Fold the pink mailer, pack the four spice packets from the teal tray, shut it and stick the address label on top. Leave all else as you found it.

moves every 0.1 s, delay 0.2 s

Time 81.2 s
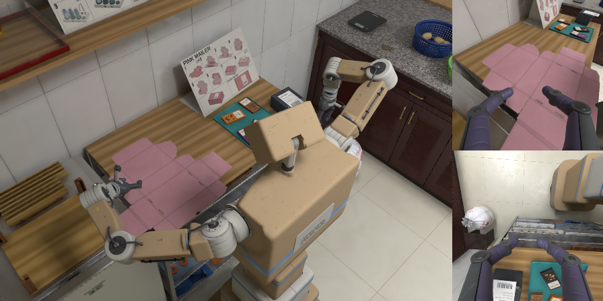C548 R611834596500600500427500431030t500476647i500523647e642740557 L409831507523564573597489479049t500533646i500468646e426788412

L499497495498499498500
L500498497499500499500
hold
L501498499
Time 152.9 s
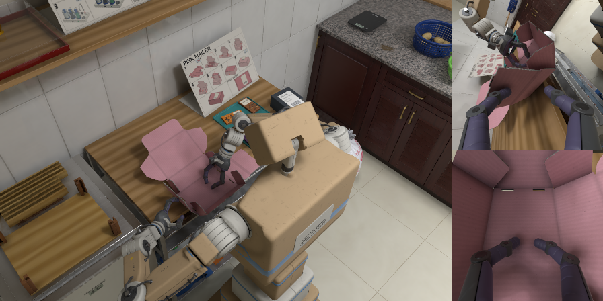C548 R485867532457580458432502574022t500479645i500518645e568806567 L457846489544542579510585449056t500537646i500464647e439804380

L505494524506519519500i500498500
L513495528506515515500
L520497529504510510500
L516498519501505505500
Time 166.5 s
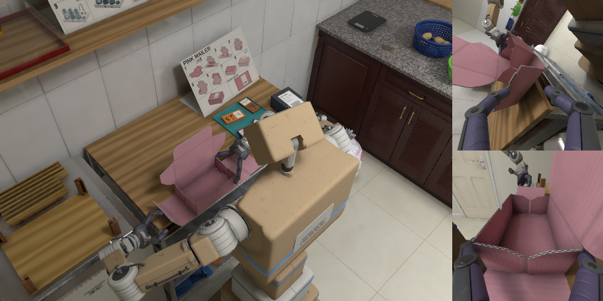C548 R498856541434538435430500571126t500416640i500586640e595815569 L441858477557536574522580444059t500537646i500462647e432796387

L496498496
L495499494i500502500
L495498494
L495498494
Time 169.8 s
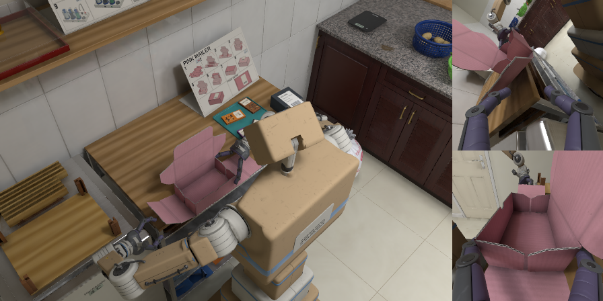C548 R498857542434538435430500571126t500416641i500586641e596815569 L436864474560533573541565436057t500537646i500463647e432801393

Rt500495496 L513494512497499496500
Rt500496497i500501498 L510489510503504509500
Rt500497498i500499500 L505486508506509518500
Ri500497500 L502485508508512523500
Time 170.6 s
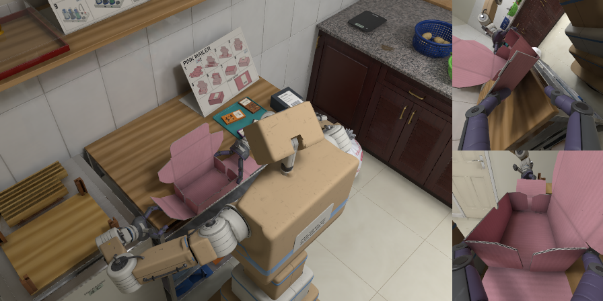C548 R498857542434538435430500571126t500410636i500587637e596815569 L440857482560544567518574435057t500537646i500463647e430796394

Rt500515507i500477509
Rt500510505i500486506
Rt500513507i500484507
Rt500509506i500491506 L502498500500500501500
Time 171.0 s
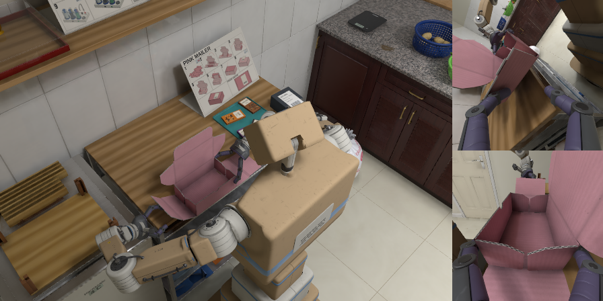C548 R498857542434538435430500571126t500420641i500576643e596815569 L440857482560544567518574435057t500537646i500463647e430796394

Rt500507504i500494504 L503495502502503506500
Rt500506503i500494503 L504491505505506511500
Rt500505503i500495503 L505489506506507514500
Rt500505502i500495502 L506489506507508515500
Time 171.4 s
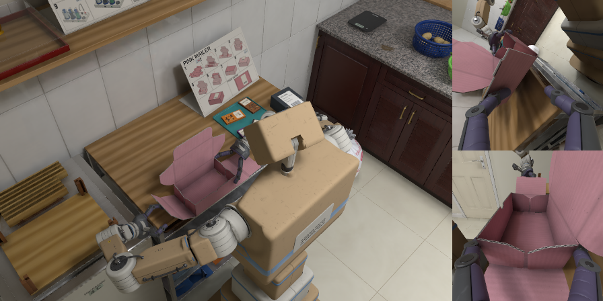C548 R498857542434538435430500571126t500419642i500579643e596815569 L441855484559547565506578438057t500537646i500463647e429794394

Rt500504502i500496502 L506489506506508514500
L505489508506509514500
Ri500496502 L505489510505510514500
L506489511505510513500
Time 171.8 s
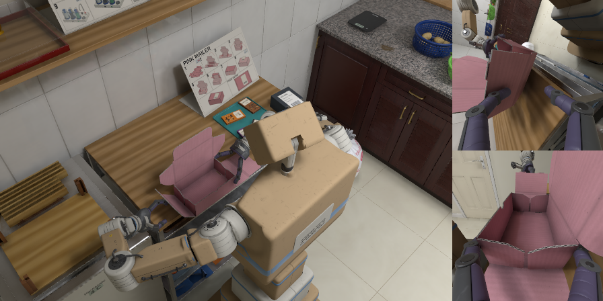C548 R498857542434538435430500571126t500418642i500580643e596815569 L443852487556554563482582446057t500537646i500463647e429791394

L509488512504509513500
Rt500504502i500496502 L511488514504508513500
L515486517503507511500
Rt500504502 L521487521501506509500e496492519
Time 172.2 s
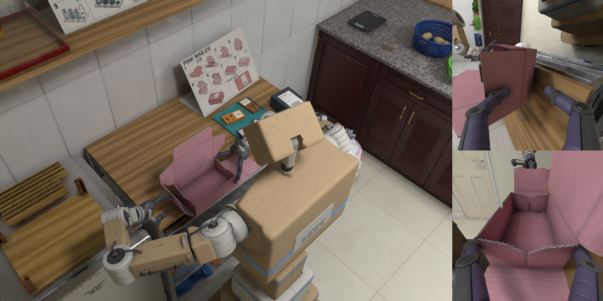C548 R498857542434538435430500571126t500418642i500581643e596815569 L445848491554560560463580453053t500537646i500467646e427788398

Rt500504502 L524492521499504506500i500492502
L526497521498502504500i500489503
L527501521497501503500i500487503
L522499518497500503500i500490501
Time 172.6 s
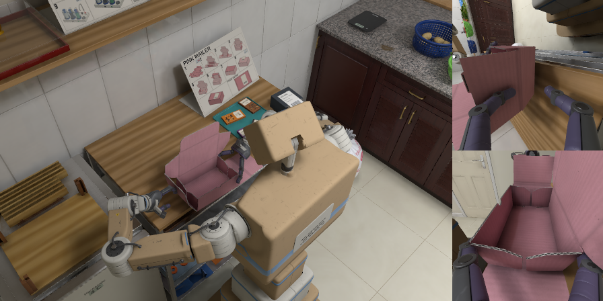C548 R499857542434537435430500571126t500415640i500584641e596815569 L452844499552563557454577456053t500537646i500467647e426787404

L515498511
Rt500507504 Li500488501
Li500485502
Li500483502
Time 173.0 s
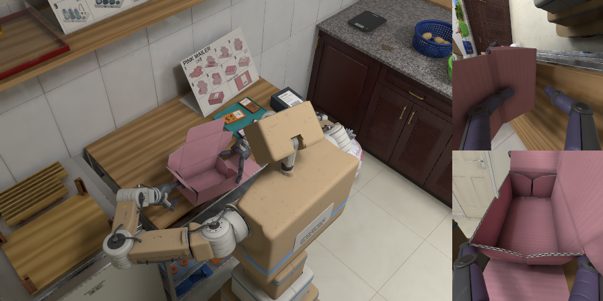C548 R499857543434537435430500571126t500414640i500584641e597815569 L457844503550566556452575455050t500537646i500471645e426787409

Li500481502
Li500480502
Li500479502
Li500478502
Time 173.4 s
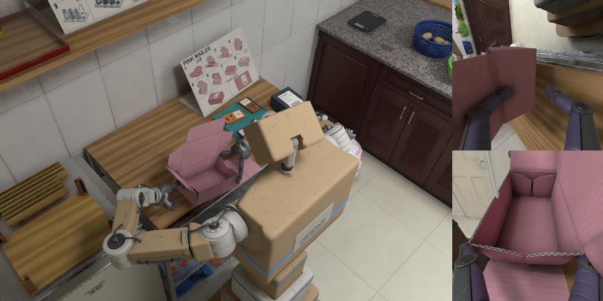C548 R499857543434537435430500571126t500414640i500584641e597815569 L456844503550566556452575455051t500537646i500470645e426787409

Li500477502
Li500477502
Li500477502
Li500478501
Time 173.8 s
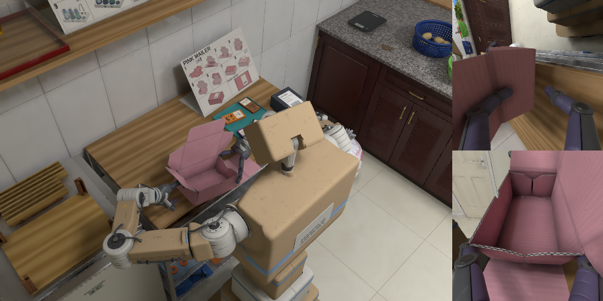C548 R499857543434537435430500571126t500414640i500584641e597815569 L457844503550566556452575455055t500537646i500466646e426787409

L505501501499500499500i500478501
L502507498497498496500i500478501
L499512495495496494500
L497515494494495492500
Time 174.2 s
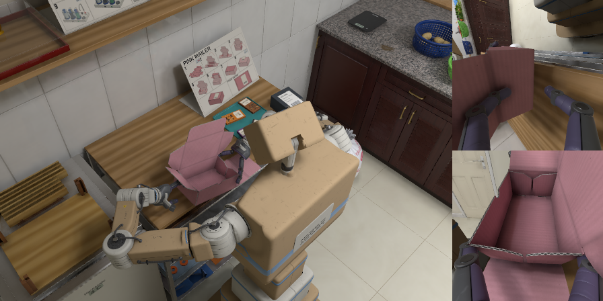C548 R499857543434537435430500571126t500414640i500584641e596815569 L456845502551566555454575453058t500537646i500462647e426787408

L496515493494495491500
L496514492494494490500i500487500
L496513490494492489500i500492500
L496512489494490487500i500497500
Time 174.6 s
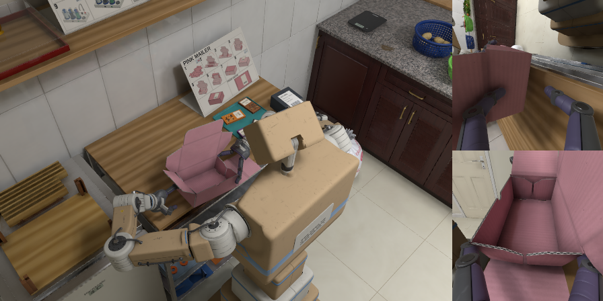C548 R499857542434537435430500571126t500416641i500584641e596815569 L454852499555563554467577444069t500537646i500451648e426791408

L496511489494489485500i500500499
L495511488494489484500i500503499
L493510486495490484500i500505499
L490508484495490484500i500506500
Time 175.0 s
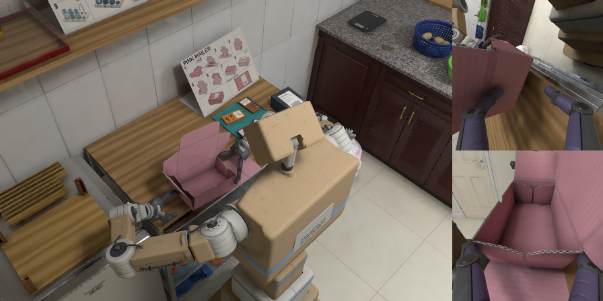C548 R498857542434538435430500571126t500416641i500584641e596815569 L451857494560554558496575434067t500537646i500453647e428795404

L487507481496491484500i500506500
L484506480497493485500i500506500
L482504479498494487500i500505500
L481501479499496489500i500504500
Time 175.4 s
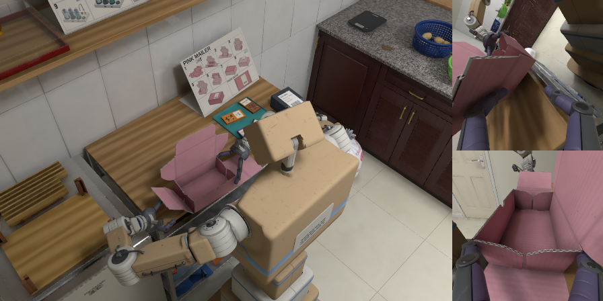C548 R498857542434538435430500571126t500416641i500583642e596815569 L445860487564544563520570431060t500537646i500460647e429798400

L481499481500497491500
L489498490
hold
hold
